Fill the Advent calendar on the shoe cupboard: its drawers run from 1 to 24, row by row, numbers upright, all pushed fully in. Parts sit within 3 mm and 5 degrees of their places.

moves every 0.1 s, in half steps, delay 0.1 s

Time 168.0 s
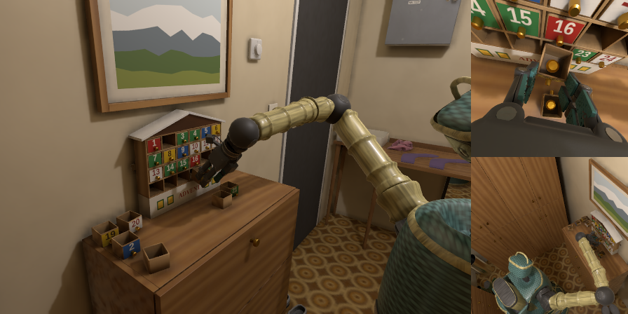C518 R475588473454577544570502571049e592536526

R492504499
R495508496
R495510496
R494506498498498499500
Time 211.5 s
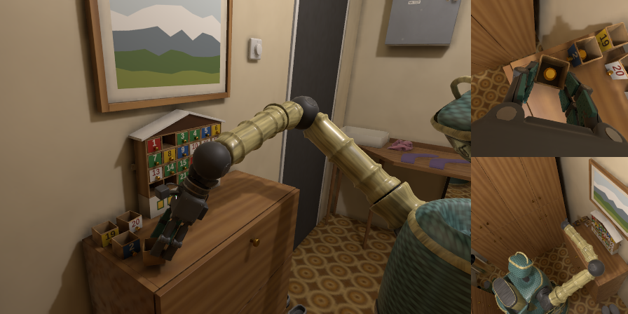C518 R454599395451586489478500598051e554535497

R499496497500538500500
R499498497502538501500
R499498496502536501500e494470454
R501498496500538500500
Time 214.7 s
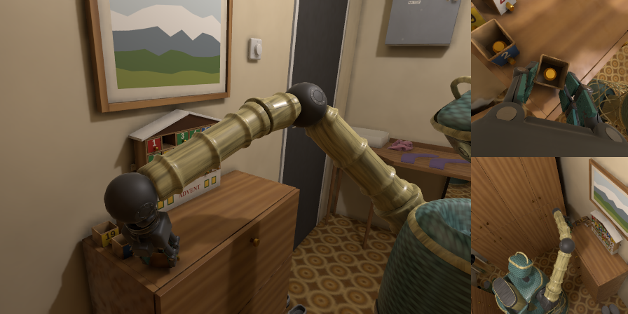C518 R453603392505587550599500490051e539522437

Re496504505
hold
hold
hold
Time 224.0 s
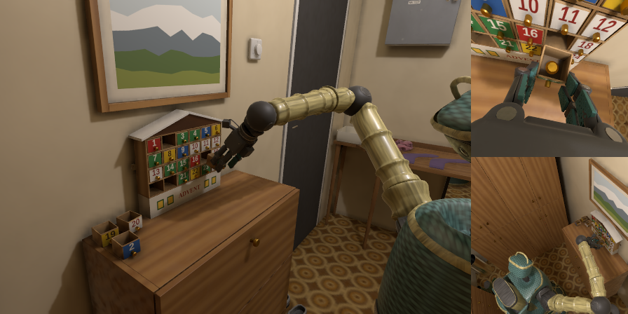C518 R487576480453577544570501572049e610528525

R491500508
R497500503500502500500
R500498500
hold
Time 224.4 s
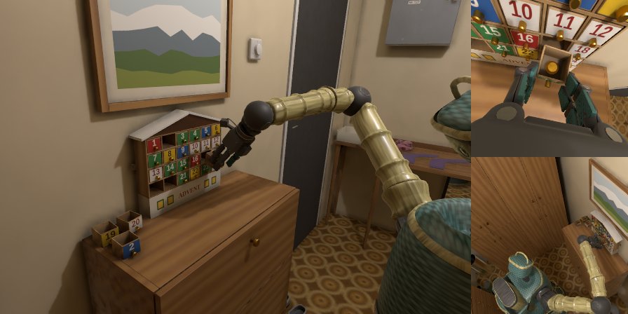C518 R485577482454577545570501571049e610528526

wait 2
R498500499
R493500502
R490500505
R490502505
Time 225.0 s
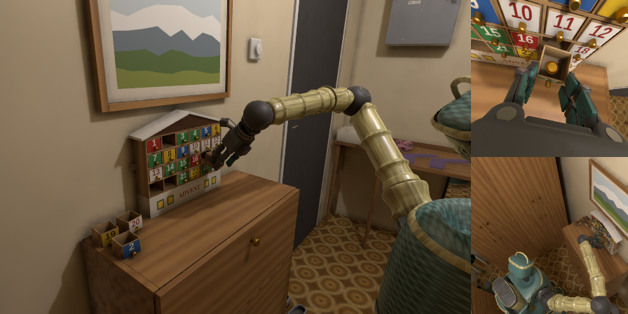C518 R485576482454577545570501571049e609528525

R492502504
R492500504
R491502501
R492506497
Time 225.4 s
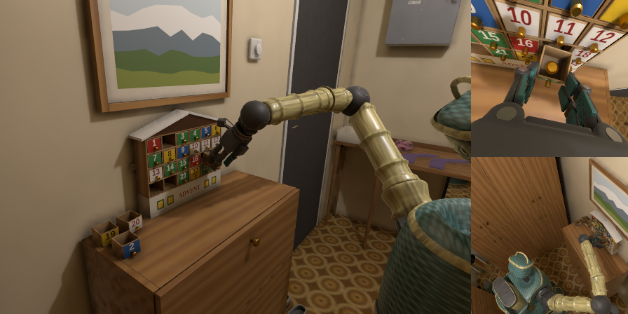C518 R483577484454577545570501571049e609528525

R494508494
R495506496498500499500
R496500501497496497500
R494498504494492494500
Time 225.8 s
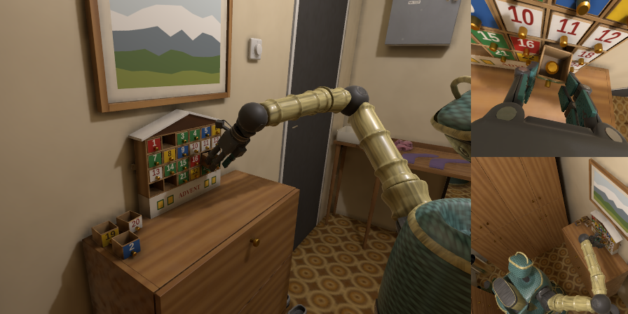C518 R482578483454577545571501570049e607528524

R494498506494492492500e500516513
R494498506494490492500
R493496508494490492500
R492496510494490494500
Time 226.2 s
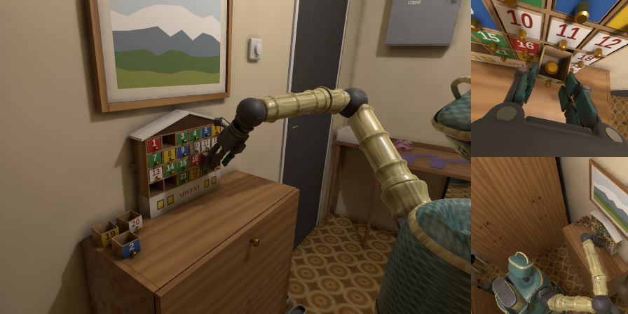C518 R481577485456581540568500574049e607530526

R494498506494492494500
R494496506494494494500
R494496506494494494500
R493496508496492494500
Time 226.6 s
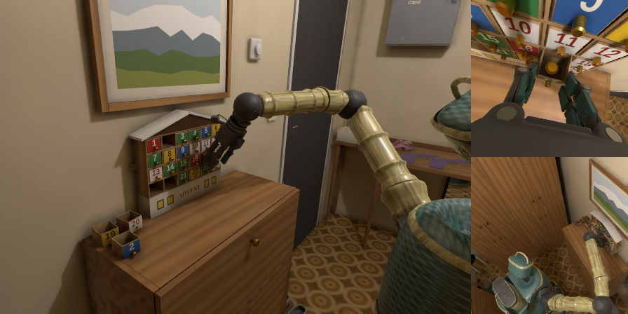C518 R480576486459584534564500577049e607532527

R495496509496492494500
R493496508
R491498508
R492500506
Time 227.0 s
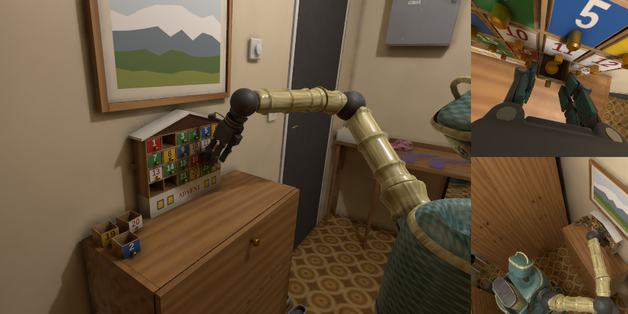C518 R479575488460587530560500580049e607533528

R492500504
R495498503
hold
hold
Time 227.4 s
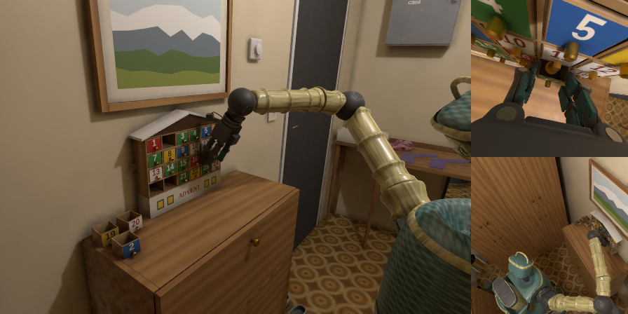C518 R477575490460587530560500580049e606533528

hold
R500500500500500500512
hold
hold
hold
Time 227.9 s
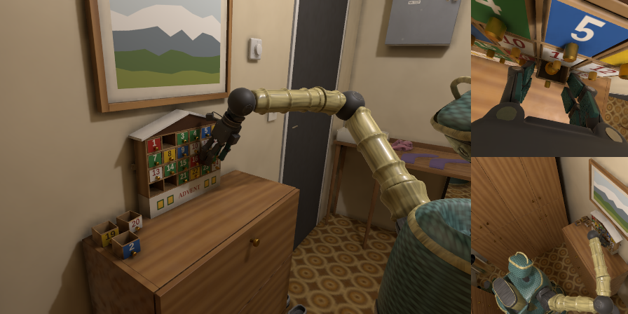C518 R477575490460587530560500580061e606533528

R509502492
R526506479e513504506
R532508475
R521504482500498500500
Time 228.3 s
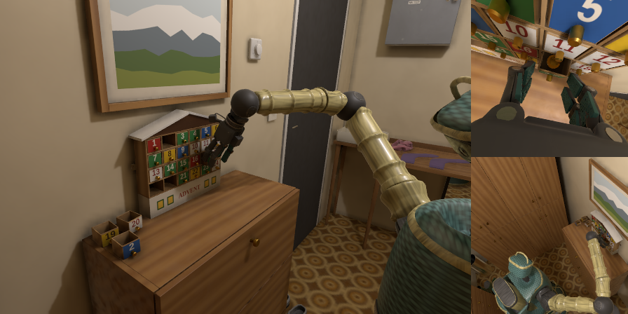C518 R481576487460587530560500580061e607533529

R508502490500498500500
hold
hold
R500500500500500500468
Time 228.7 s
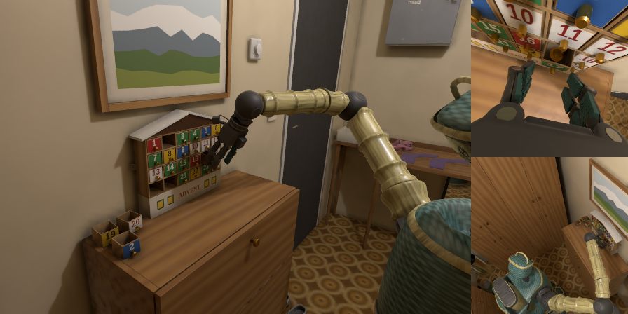C518 R482576486460587530559500580061e609533529

hold
hold
hold
R498500499
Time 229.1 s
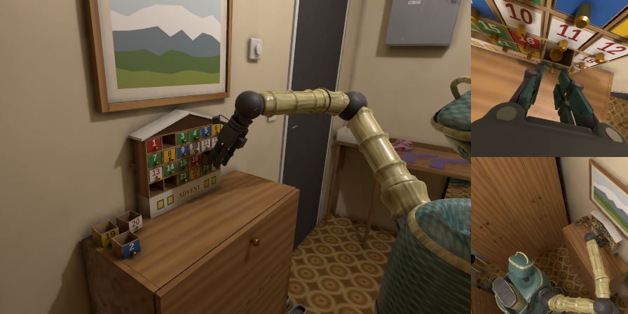C518 R482577486460586530559500580029e609533529

R489500507
R478500516
R472500520
R475500519
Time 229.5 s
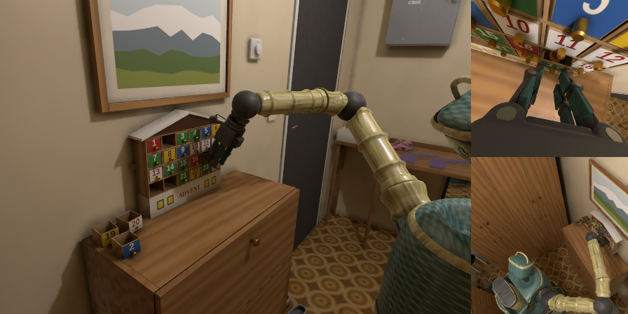C518 R479577488460587530559500580029e608534529

R484498511
R492498504
hold
hold
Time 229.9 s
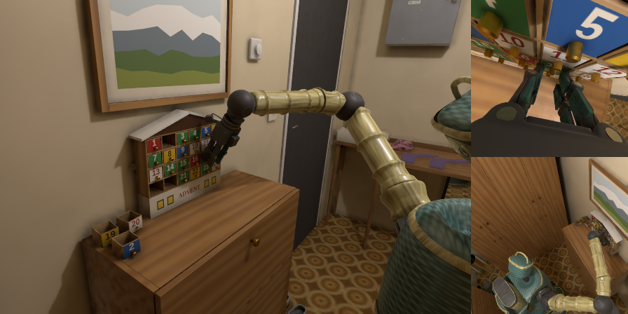C518 R477577490460587530560500580029e606533528

R506500494e503504505
R516500482e507502504
R522504459e502492494
R516506434500502500533e489480482
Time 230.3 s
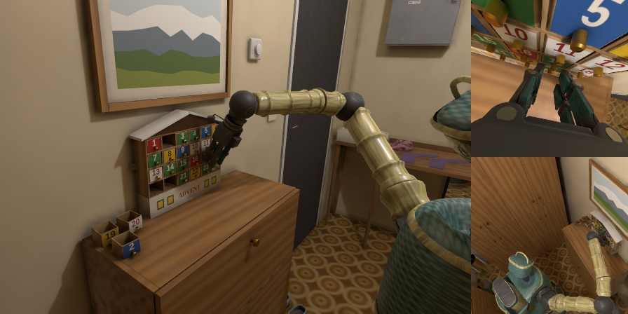C518 R479577488460587530559500580029e606534529

R493510413e463472467
R470514406e439468455
R458518406500502500500e427468446
R456518405e425472441
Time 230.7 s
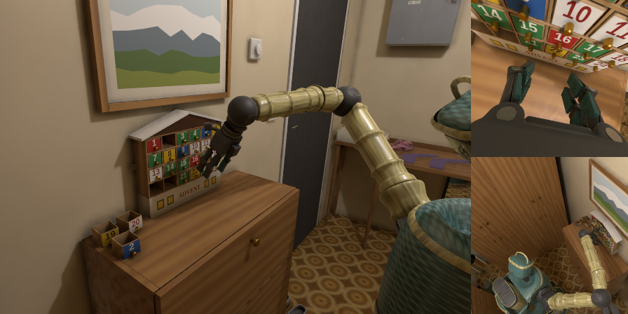C518 R476579469460587530560500580062e599528522

R456516405500502500500e425476439
R456516405e426478437
R456518405500502500500e427480434
R456518405e430484432
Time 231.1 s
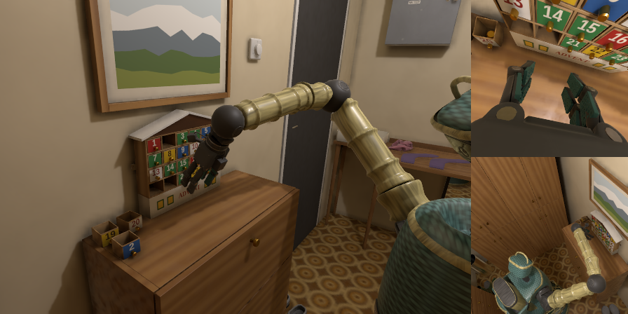C518 R467583449461587531562499578062e583522509

R456518405499502502500e432490431
R456516405e433492429
R456516405e434496427
R456516405500502500500e435498424
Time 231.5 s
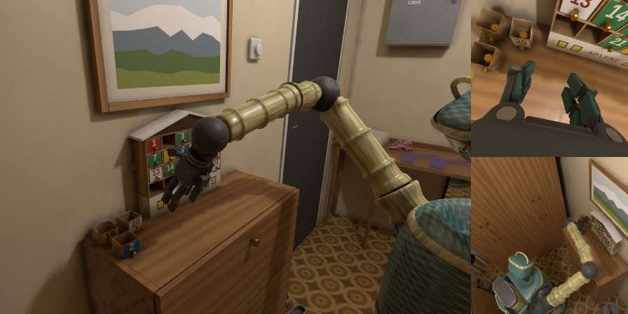C518 R457587428461586532563500577062e567520493

R457518408e437502422
R457518408e441506424
R459516415499502502500e446508427
R464512425e454508434
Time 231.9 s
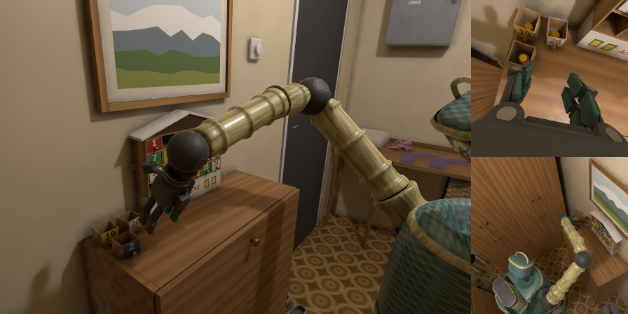C518 R448591408462587533564499576062e554520476

R472510438e465508446
R478510451e472508457
R484506465e482506471
R490502478500500500500
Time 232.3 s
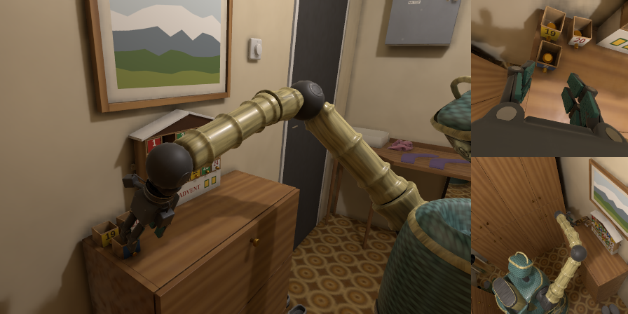C518 R442593395462587533565499576062e545522463

R497500491
hold
hold
hold
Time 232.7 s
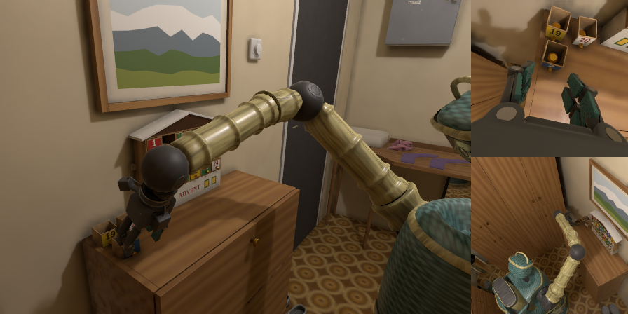C518 R441593393463587533565499576062e544522460

R497512503
R491524508
R485540514500498500500e487520513
R482546517e484524518
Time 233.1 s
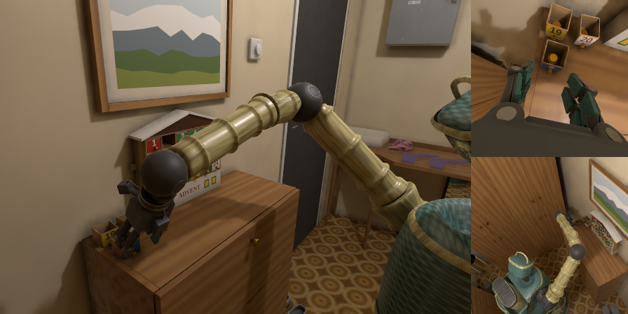C518 R440597395462587533565499576062e543523460

R480542521
R481528519500498500500
R485516514
R488506511
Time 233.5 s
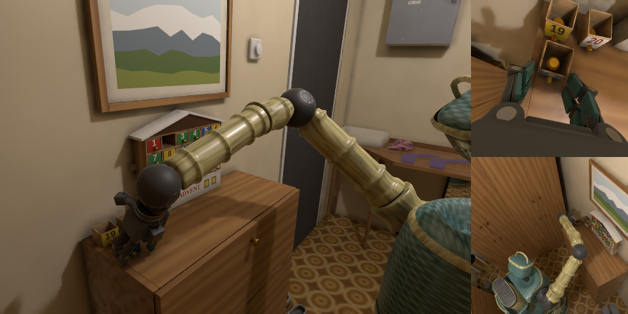C518 R436605399462587532564499577062e540528463

R494500504
hold
R500500500499500502475
R500500500
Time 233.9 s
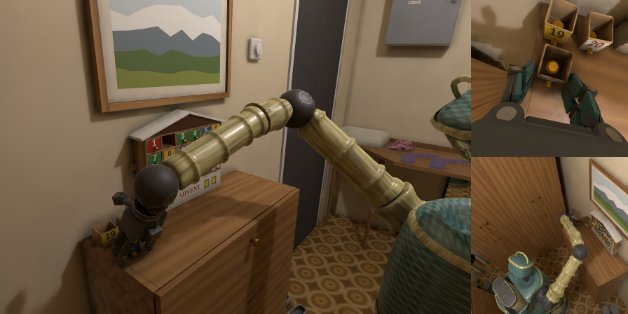C518 R434605400462587532564500577062e539528463

R500498500500500500500
hold
R500500500
hold
hold
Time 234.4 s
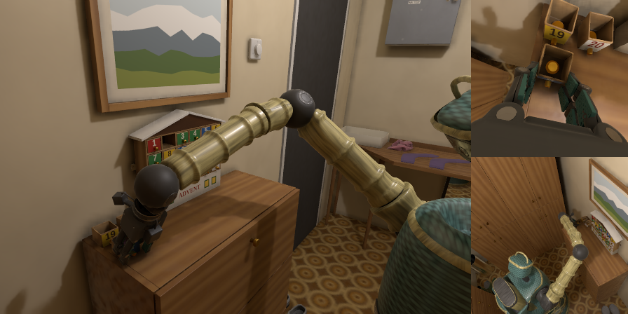C518 R434605400462587532564500577049e539528463

hold
R500488500
R502474501
R508454509e516488508
R513438517501502503500e525482515
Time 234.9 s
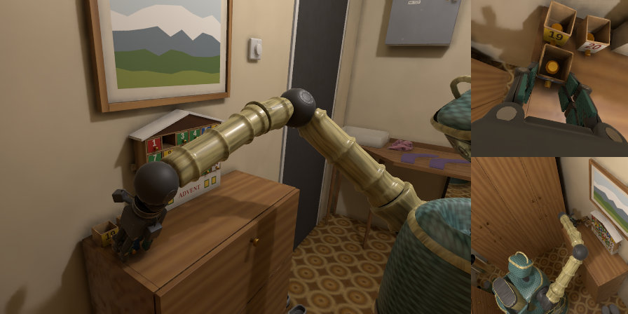C518 R434603400462587532564500577049e540527463

R522430535503502503500e538472525
R532428549503502503500e550464533
R542430558503504505500e558464542
R544434565504504506500e561466544
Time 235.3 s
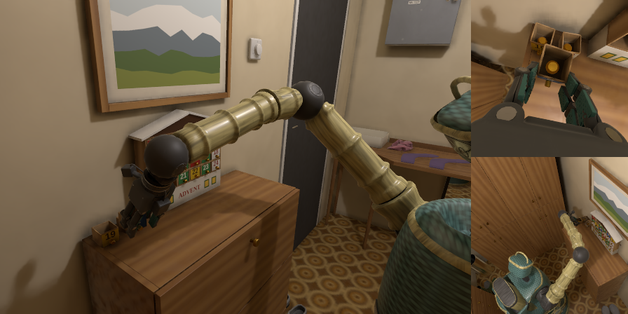C518 R439589407460585534565500576049e548521469

R544440565507504504500e561470544
R546440566505504504500e562474542
R546440566505504504500e564476542
R546440566504504506500e565478540
